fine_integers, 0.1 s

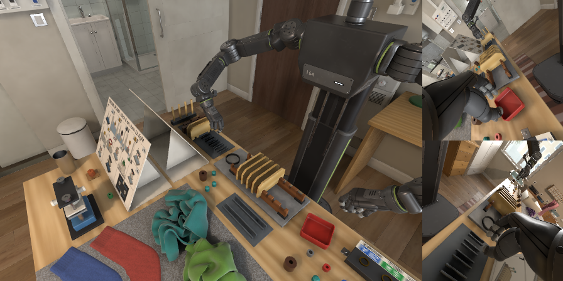R 401 -281 109, 1 2 -100, -2 100 2, 17, tips 13 24 104, 20 54 105, 6 54 105, -8 34 56, -18 33 50. L 375 328 161, 1 0 -100, -21 98 0, 24, tips 13 -21 104, 20 -58 106, 5 -57 105, -8 -34 55, -18 -32 50. Base. Camera 907 366 734, -45 -62 -65, -80 60 -2
40062,-28129,10893,-385,31295,237,1724,1303,2423,10406,2034,5396,10517,586,5418,10509,-809,3408,5567,-1751,3313,5018,37510,32845,16055,-3269,31148,53,2414,1266,-2088,10394,1956,-5781,10552,541,-5744,10511,-805,-3382,5509,-1765,-3236,5008,0,0,0

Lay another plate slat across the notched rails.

39977,-34890,10631,-265,31356,130,1737,1305,2374,10446,2029,5337,10538,580,5464,10541,-814,3412,5501,-1730,3314,5019,37522,32837,16048,-3267,31148,50,2449,1265,-2070,10395,1954,-5777,10553,539,-5730,10506,-807,-3387,5509,-1745,-3229,5012,-12,-9,1
